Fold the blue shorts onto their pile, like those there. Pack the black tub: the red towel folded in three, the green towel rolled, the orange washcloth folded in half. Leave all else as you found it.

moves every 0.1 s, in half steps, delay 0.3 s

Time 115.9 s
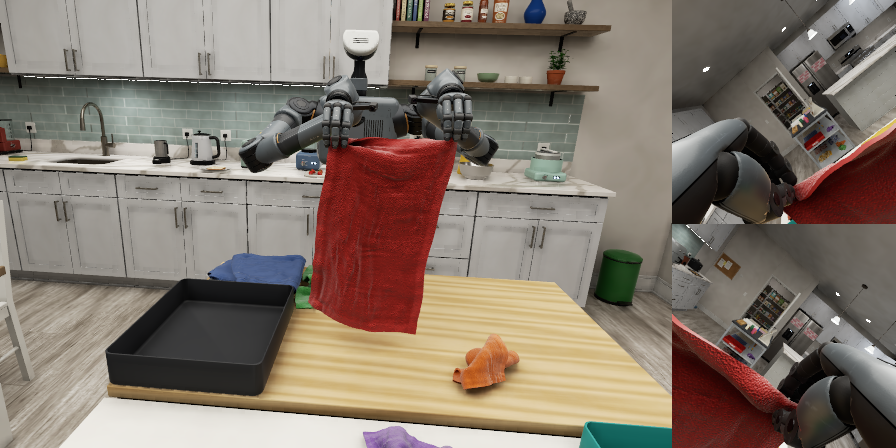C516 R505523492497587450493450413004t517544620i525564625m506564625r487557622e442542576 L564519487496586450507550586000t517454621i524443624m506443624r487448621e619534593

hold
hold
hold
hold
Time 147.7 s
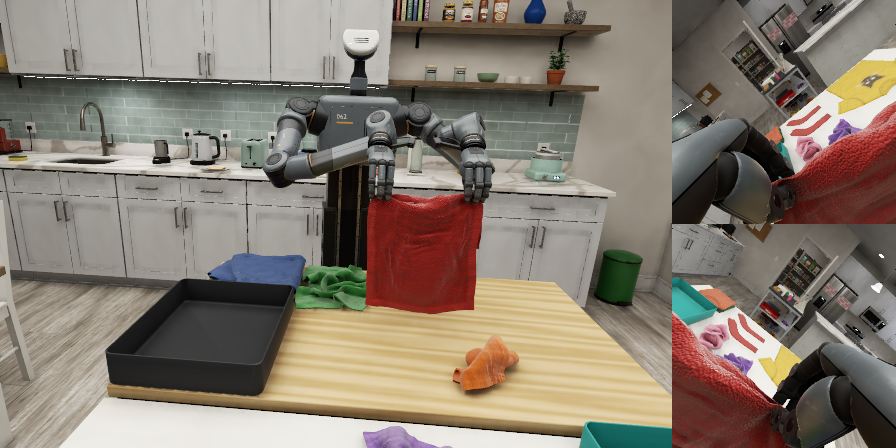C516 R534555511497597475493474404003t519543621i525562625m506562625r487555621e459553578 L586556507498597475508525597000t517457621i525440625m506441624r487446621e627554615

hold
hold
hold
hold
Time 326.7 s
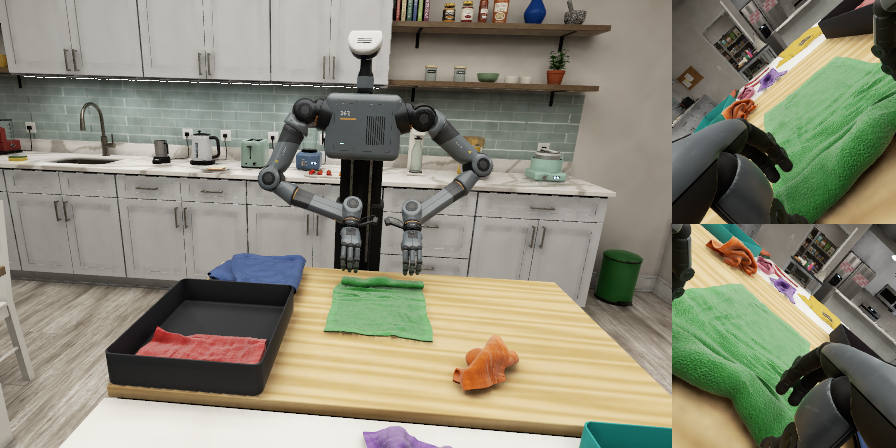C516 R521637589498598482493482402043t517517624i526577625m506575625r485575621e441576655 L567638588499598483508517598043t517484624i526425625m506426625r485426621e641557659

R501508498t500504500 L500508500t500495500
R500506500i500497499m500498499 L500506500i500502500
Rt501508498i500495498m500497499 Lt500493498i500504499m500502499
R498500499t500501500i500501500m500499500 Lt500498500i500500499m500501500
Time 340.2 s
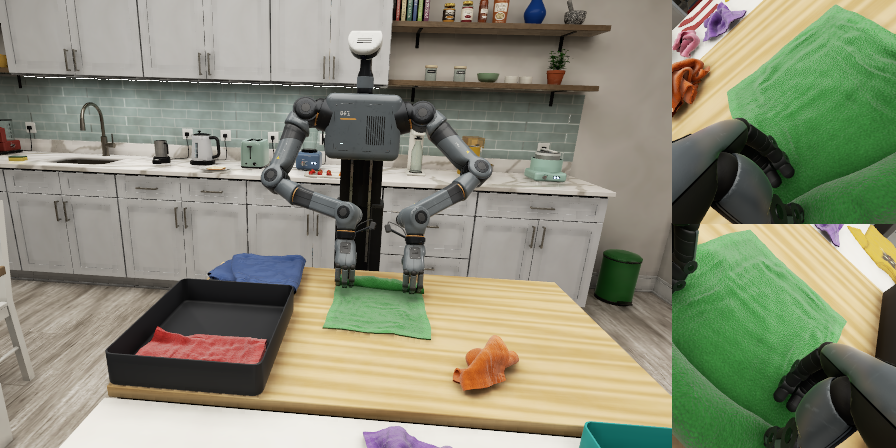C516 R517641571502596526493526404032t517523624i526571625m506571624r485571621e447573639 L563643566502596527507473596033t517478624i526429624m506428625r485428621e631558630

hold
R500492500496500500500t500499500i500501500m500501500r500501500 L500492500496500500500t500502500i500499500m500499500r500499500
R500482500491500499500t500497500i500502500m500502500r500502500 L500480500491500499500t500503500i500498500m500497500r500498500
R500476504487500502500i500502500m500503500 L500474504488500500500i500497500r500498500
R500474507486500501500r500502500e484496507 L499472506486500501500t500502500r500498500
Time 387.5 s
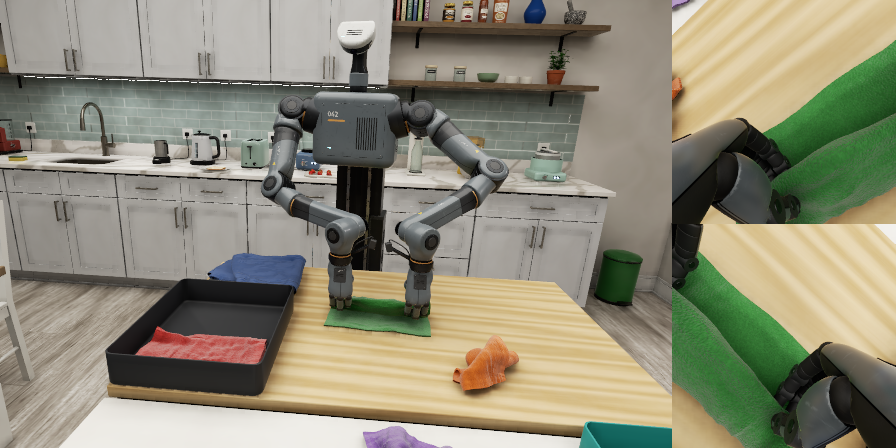C516 R513639530505579562494562422002t516541622i525559624m506558623r487553621e456571591 L558641524504579562506438578012t516467623i525439624m506439623r486442621e620551569

L500500500498500499500e502494497
R498502499496500500500t502512496m500496499 L501500498496500500500
R498502496490500501500t502511496i499491497 L501498498493500500500t502485495
R497502494487500502500t502506498i499493498m500498500r500502500 L502498501488500500500t502487496i499507498m500502500
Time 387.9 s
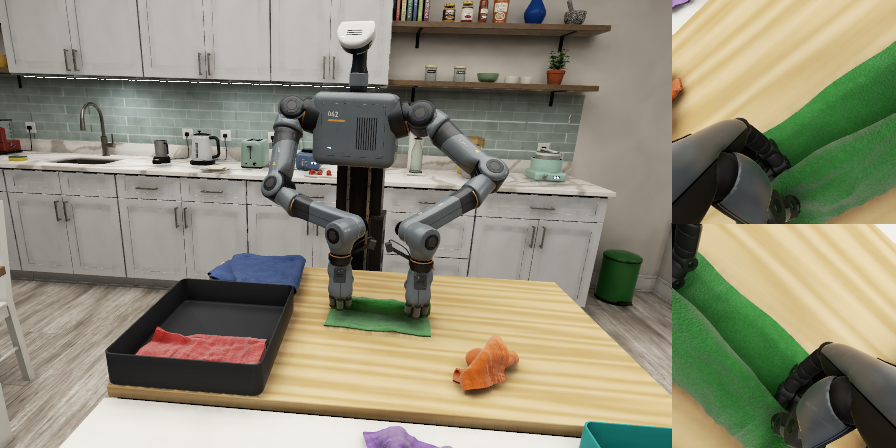C516 R513639530505579562494562422002t516541622i525559624m506558623r487553621e456571591 L558641524504579561505439579012t516467623i525439624m506439623r486442621e620551569

R497502494485500503500t501498500i500498499m500501500r499506500 L503498499483502502500t502489497
R497502494483500502500t500488502i500505500m500507501r499511500 L501498498483502502500t501492498i500504499m500501500r500499500
R500500493481500501500t499492501i500502500m500503500r499506500 L501498498483500502500t501499499i500500499m500499500r500495500
R500498493481500501500t499487501i501508500m500507500r499508500 L498498496480500502500t500508500i501493500m500493500r499489499
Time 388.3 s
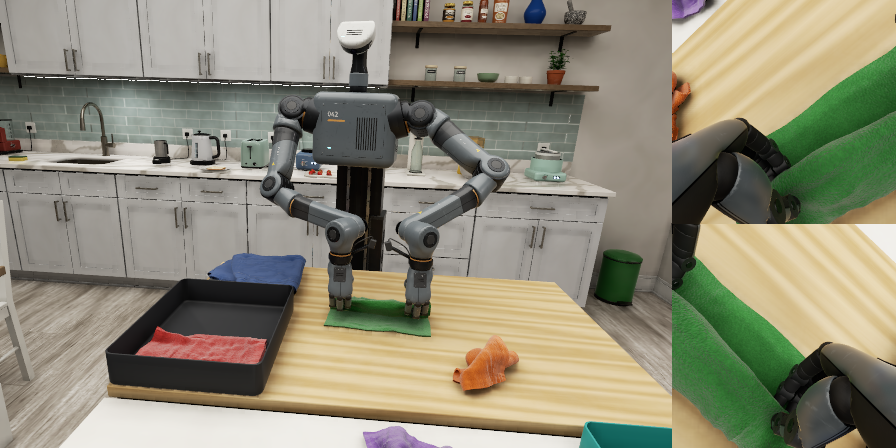C516 R512640529504583556494556417003t517540622i525560625m506558624r487554621e455572592 L558640523504583556506444583012t517467623i525438624m506438624r486442622e622550570

R500498493480500502500t500496500i500502500m500502500r500502500 L498498496480500502500t500504500i500498500m500498500r499494499
R500498493480500502500t500493500i501507500m500507500r499507500 L499496495480500502500t500508500i501494500m500493500r499492500
R500498493481500501500t500498500i500502500m500503500r500503500e483502509 L500496493480500502500i500497500m500497500r500497500
R500498493481500501500t500493500i501507500m500507500r499508500 L500498493481500501500t500510500i501493500m500492500r499492500
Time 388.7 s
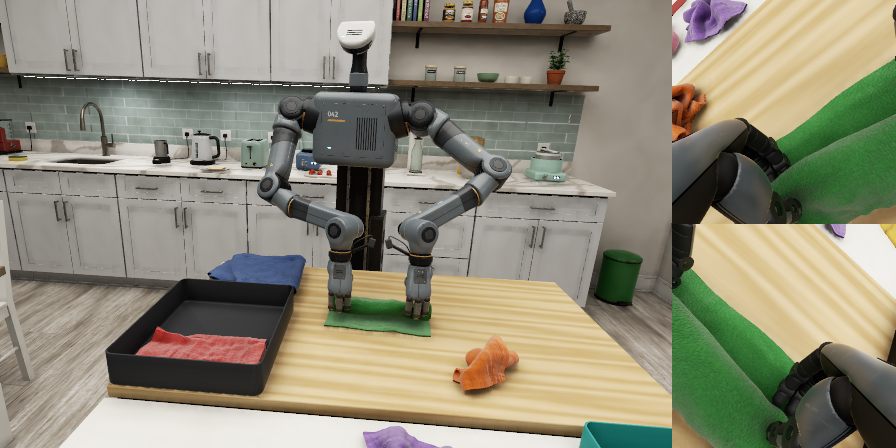C516 R512640527503591542493542410022t516527623i525565624m506565624r486565621e451574596 L558640522503591542507458590023t517473623i525433625m506433624r486434621e625550575

R500498493483500502500t500498500i500502500m500502500r500502500 L497498494484500500500t500502500i500498500m500498500r500498500
R500498496487500502500t500493500i501507500m500507500r499507500 L496498495487500502500t500505500i501494500m500494500r499493500
R499498497491500499500t500493500i501507500m500507500r499507500 L499498497492500502500t500504500i500495500m500495500
L501500498
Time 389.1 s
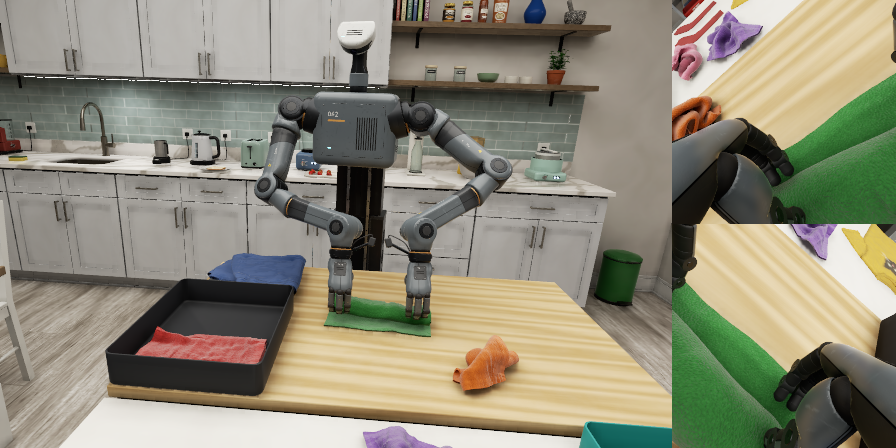C516 R512640525502595530492530405032t516523623i526571624m506571624r485572621e449574598 L558640520503596529507471595037t517480623i526427625m506427624r485427621e627551579

Lr500498500
hold
hold
hold
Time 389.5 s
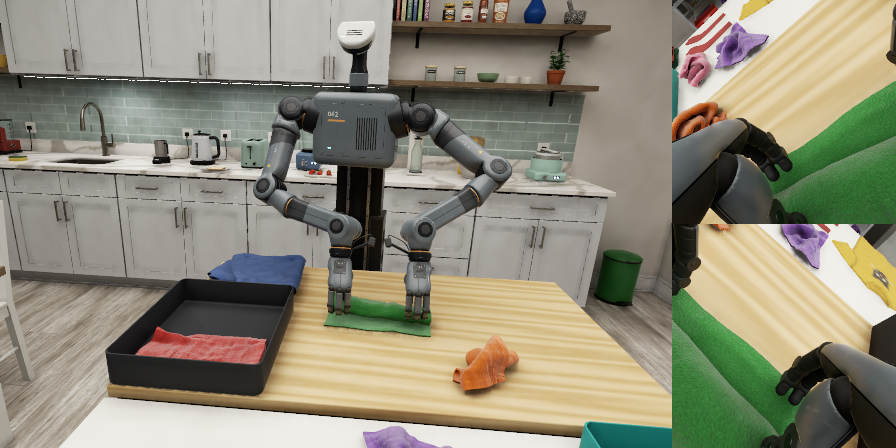C516 R512639524502597526493526404046t516516623i526578625m506578624r485578621e448575599 L558640519502597526507474596045t516484623i526423625m506422624r485422621e627551580

hold
hold
L498500499498500499500
hold
L500500500
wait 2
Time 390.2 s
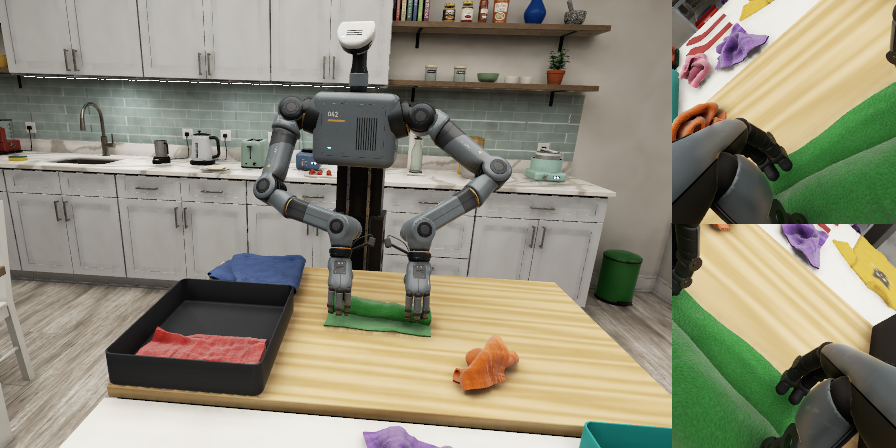C516 R512639524502597526493526404046t516516623i526578625m506578624r485578621e448575599 L558640519502597525507475597045t516484623i526422625m506422624r485422621e627551580

R501490498495500501500t500499500 L500492500497500501500t500501500i500499500m500499500r500499500
R503480499490500501500t500498500i500502500m500502500r500501500 L499482502492500502500t500502500i500498500m500498500r500498500
R502472504488500500500 L500476504487500502500
R500470507486500501500r500502500 L500476507486502501500
R500478512485500503500 L501482510486502501500i500499500r500499500
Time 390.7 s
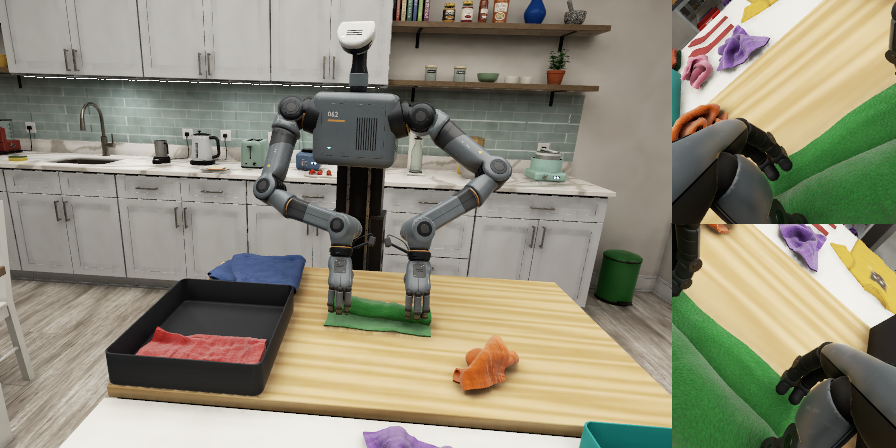C516 R512637524502597522492522403047t516515623i526578625m506579624r485579621e447575600 L558638519502597523507477597047t516485623i526422625m506421624r485421621e628551581

R501488514485500503500r500501500 L500488512485500503500
R501494519484500500500 L500494516485500503500
R501494522484500500500 L501496522486500501500
R503496527485500503500 L502496524486500501500
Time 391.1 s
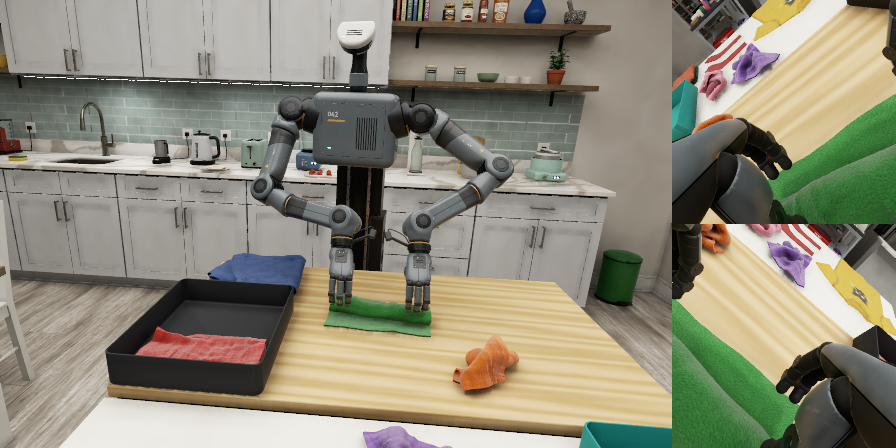C516 R512633526500599512492512401049t516514623i527580625m506580624r484580621e444576604 L558634520501599512508488599049t516486623i527420625m506420624r484420621e630550585

R502496529485498503500 L501496526483500502500e511498529
R502496532484498500500 L501496531483500502500
R504494533484500500500 L501496531485500503500
R503498534486500501500e489504523 L502498529486500501500
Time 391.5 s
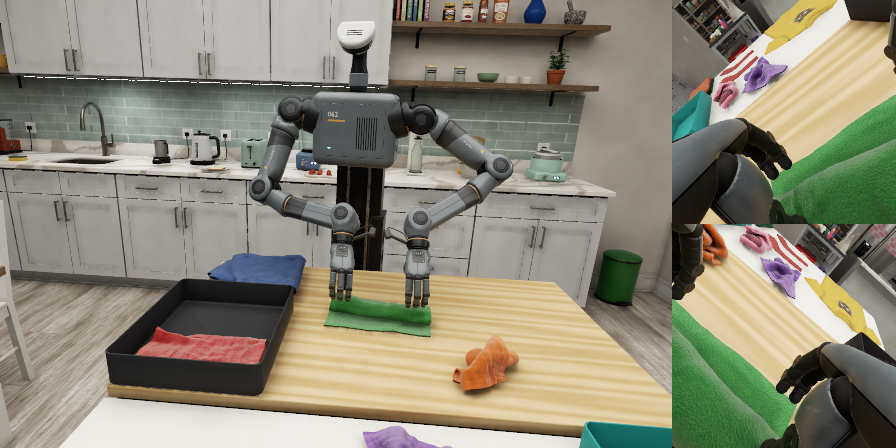C516 R512632530499600500493500400049t516514623i527580625m506580624r484580621e441577610 L558633525500600500508500600049t516486623i527420625m506420624r484420621e633550592

R502498529487500502500e489502519 L501498526487500502500
R500500523492500502500e493502517 L501500522490500501500
R502500517496500500500e496500511 L500500516493500500500
L499500509
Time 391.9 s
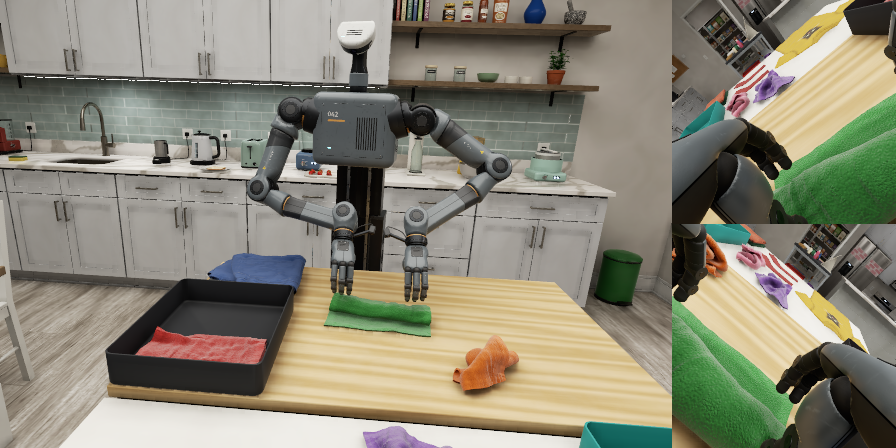C516 R513631537499599488493488401049t516514623i527580625m506580624r484580621e439578615 L559632531499599489508511599049t516486623i527420625m506420624r484420621e634550598

R499500502498500499500
hold
hold
R501502503499500502500i500499500m500499500r500499500 Li500501500r500501500
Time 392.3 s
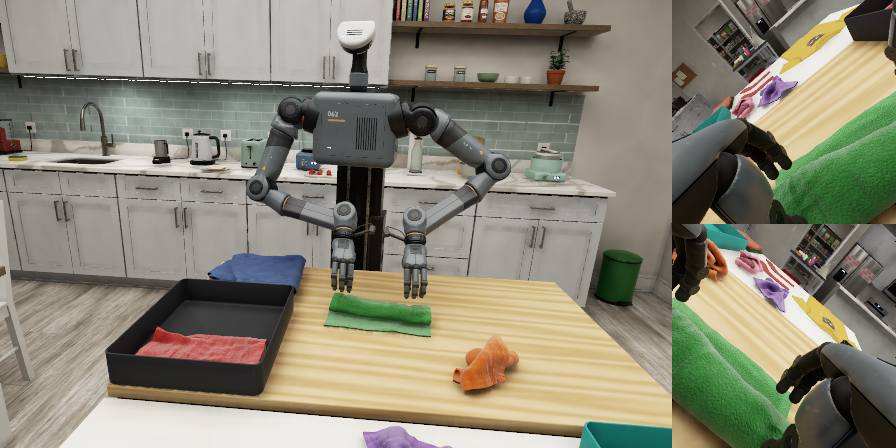C516 R513631539499599486493486401049t516514623i527580625m506580624r484580621e438578617 L559632533499599486507514599049t516486623i527420625m506420624r484420621e634550601

R501502505497500501500t501502500i500498500m500498500r500497500 L500502500497500501500t500498500i500502500m500502500r500502500
R502504508496500500500t501505500m500499500 L500502500493500500500t501495500m500501500
R502504508493500500500t500502500i500498500m500498500 L500504500493500500500t500498500i500502500m500502500r500502500
R502506508493500500500t500503500i500498500m500499500r500498500 L499508497493500500500t500498500m500501500r500503500
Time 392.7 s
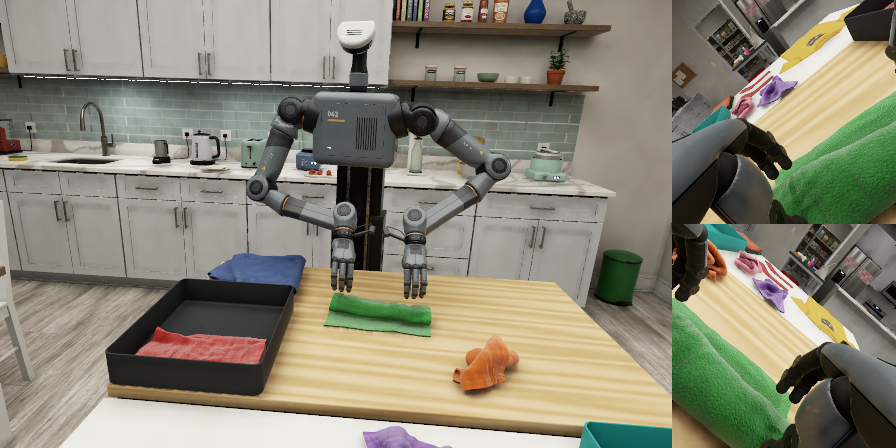C516 R513631539499599485493485401048t516514623i526579625m506579624r485579621e438578617 L559632533499599485507515599049t516486623i526421625m506421624r485421621e634551601

R503508506495500501500t500508499i500495499m500497499r500497500 L499510497t500493500i500505500m500503500r500504500
R501512505t500499500i500500501m500499500 L501510498496500500500t500498500i500503500m500503500
R501512505497500501500t500504500i500498500m500498500r500497500 L501512498496502500500t500496500i500503500m500501500r500503500
R501514505496500500500t500499501 L498514499t500501500i500502500m500501500
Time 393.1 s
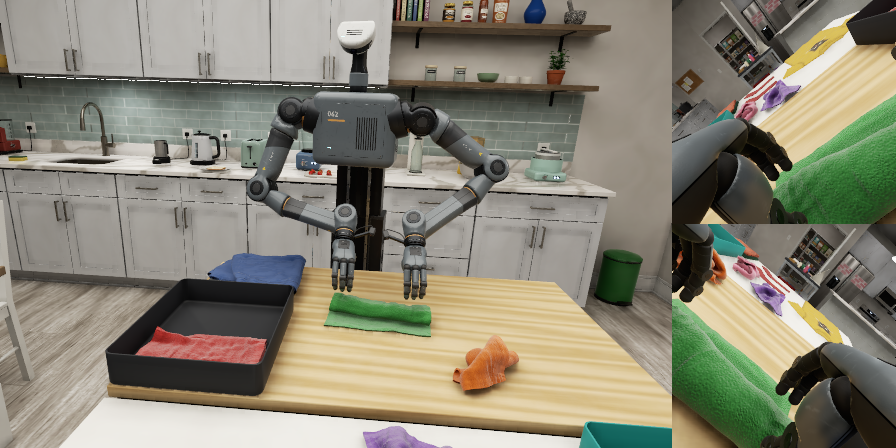C516 R514632541498598480493480402041t517519623i526576624m506577624r485576621e438579619 L559634532498598481507519598042t517481623i526424625m506423624r485424621e633552602

R501514505t500501500m500500501r500498500 L498516499497500501500t500499500r500502500
R500518504t500506499i500495500m500498500 L499518497t501493499i500504500m500503500
R501522503t500501500i500501500m500499500r500499500 L499522497t500501500i500501500m500500501
R500526500t500506499i500497500m500498499 L499526497t500494499i500504499m500502500
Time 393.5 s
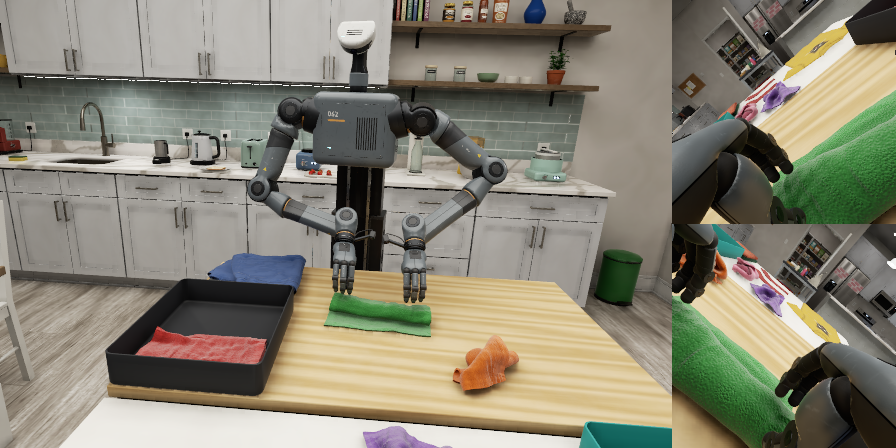C516 R514635542498598478493478403038t517521624i526574624m506576625r485573621e438579620 L559637532498598478508522597037t517479623i526427625m506425624r485427621e632554603

R498528499t500497500i500500501m500498500 L501528498t500503500i500499500m500502500
R501524498t500502500i500498500m500499500r500496500 L500524500
R500518500t500496501i500501500m500498501r500499500 L500518500
R500512500i500500499r500501500 L500510500
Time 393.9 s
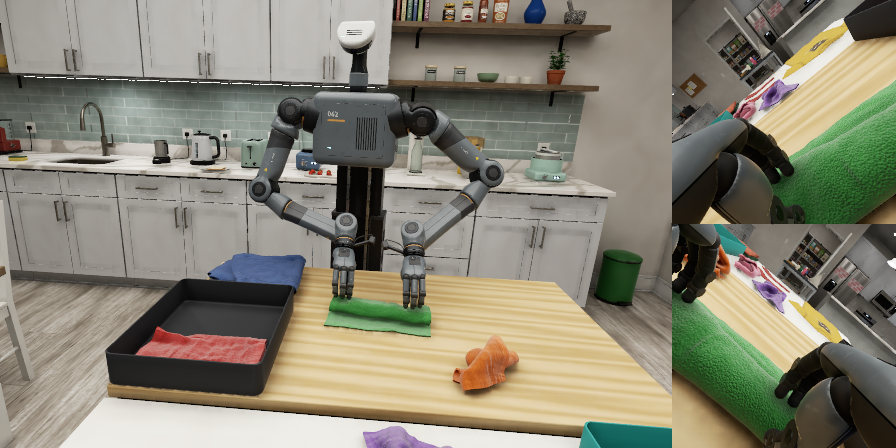C516 R514641542498598478493478403032t517525623i526572625m506574624r485572621e440579620 L559642531498598478508522597030t517475623i526430624m506427625r485428621e630557604

Rm500499500
Rt500499500
R498500499i500500501
hold
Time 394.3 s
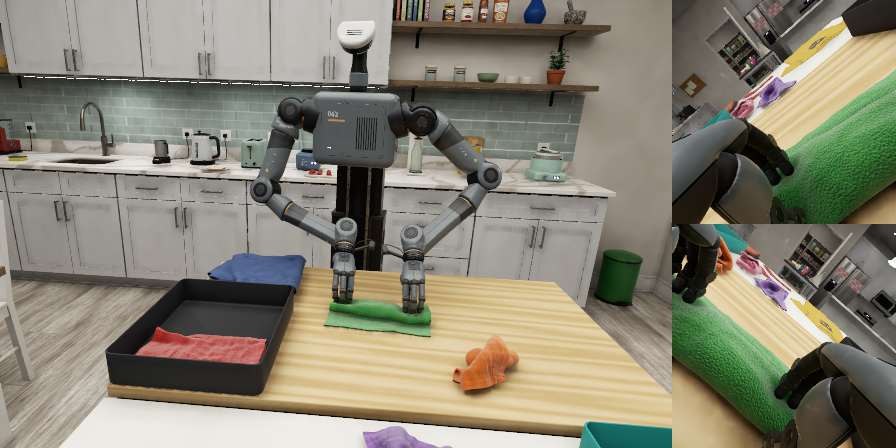C516 R514643542498597478493478403035t517521624i526572624m506572625r485572621e441580620 L559644531498597478508522597034t517478623i526429625m506428624r485428621e629558604

R500502500 L500502500i500499500
R500504500
L498502499
Rm500499500 L499502497
R498502499 L501504498
R498504499t500502500i500498500m500497500r500498500 Lt500498500i500502500m500502500r500502500
